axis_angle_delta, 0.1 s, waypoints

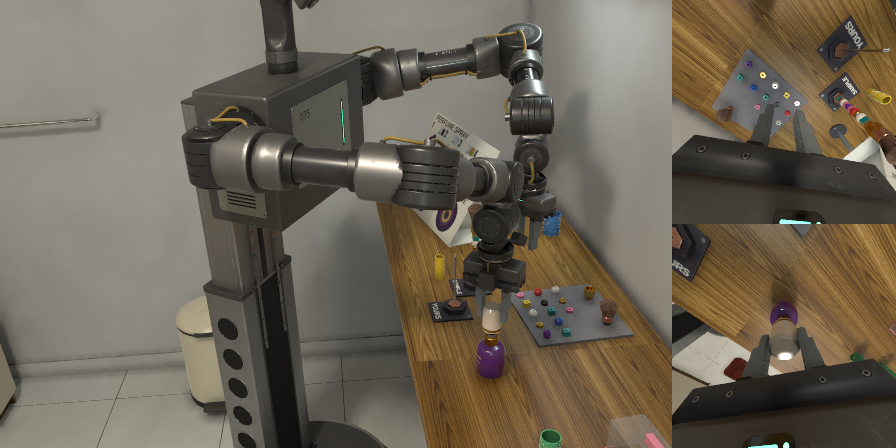R 496 1 147, 0 0 -100, 100 -5 0, 37. L 500 220 202, 0 0 -100, -89 45 0, 28. Base. Camera 821 -1089 907, -47 76 -44, 87 50 -7

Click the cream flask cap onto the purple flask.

right position: 0.0 0.1 -3.6; rotation: 0.74 -0.67 0.04 0.2; gripper: 2.2
left position: 0.0 0.0 -0.1; rotation: -0.18 -0.10 -0.98 0.3
base: 0.0 0.0 0.0
